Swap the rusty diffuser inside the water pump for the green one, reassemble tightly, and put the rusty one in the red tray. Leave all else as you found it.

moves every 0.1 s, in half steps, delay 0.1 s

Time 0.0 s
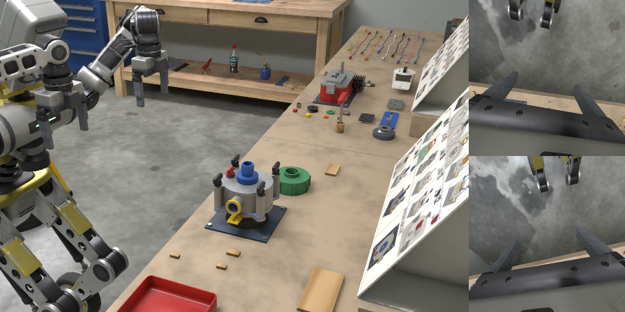C527 R397632529500600500545500590110e341591486 L441630591500600500545500589110e424589659

hold
R500496500 L500496500
R500486500e500486500 L500486500e500486500
R500470500e500468500 L500470500e500468500
R500458500e500456500 L500458500e500456500
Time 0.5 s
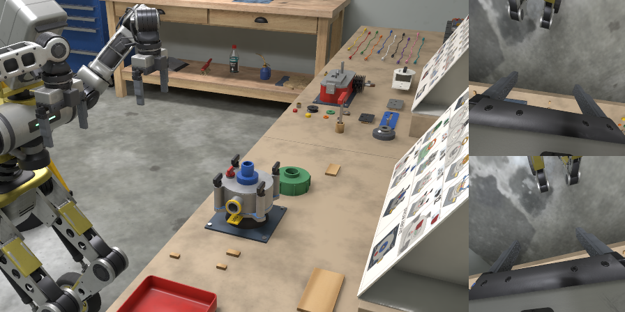C527 R397630529500600500545500590110e341590486 L441628591500600500545500589110e424588659

R500450500e501454502 L500448500e499454498
R500446500e501456502 L500446500e499456498
R500452500e501458502 L500452500e499458498
R500458500e500458500 L500460500e500460500
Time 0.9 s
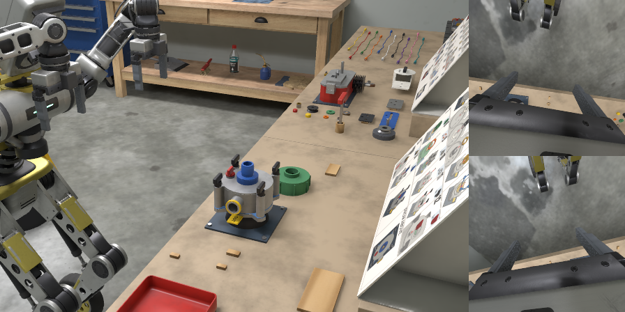C527 R397619529500600500545500589110e341580486 L441617591500600500545500589110e423579659

R500460500e500458500 L500460500e500458500
R500458500e500458500 L500458500e500458500
R500462500e500460500 L500460500e500458500
R500460500e500460500 L500460500e500460500
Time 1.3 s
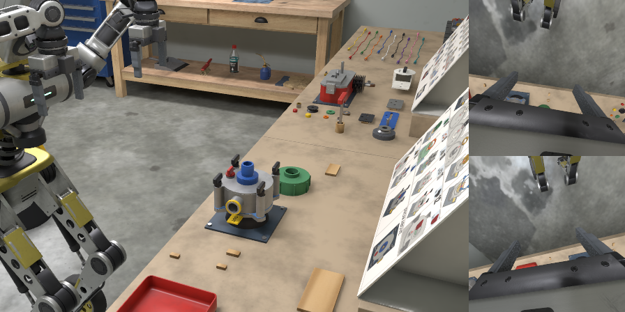C527 R397610529500600500545500589110e341571486 L441608591500600500545500589110e423570659

R500462500e500460500 L500462500e500460500
R500462500e500460500 L500464500e501460502
R500472500e501462497 L500472500e502462503
R500486500e501476497 L500484500e502476503
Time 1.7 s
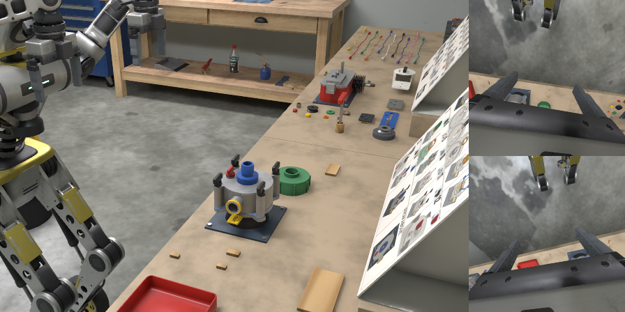C527 R397602529500600500545500590110e341563486 L441600591500600500545500589110e423561659

L500496500
hold
R500498500
hold
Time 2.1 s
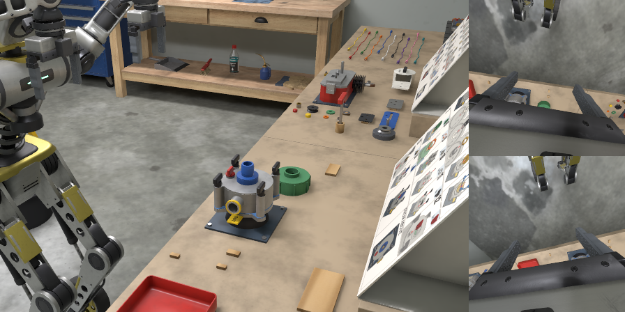C527 R397602529500600500545500590110e341560486 L441599591500600500545500589110e424558659

hold
B504500501
B512500503
B523500506
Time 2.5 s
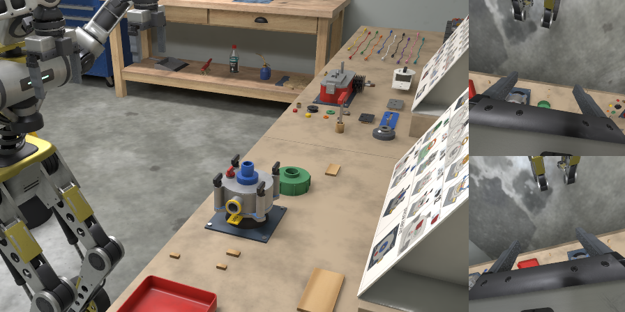C527 R397601529500600500544500590110e341560486 L441599591500600500545500590110e424558659

B534500509
B544501511
B552501513
B559501515
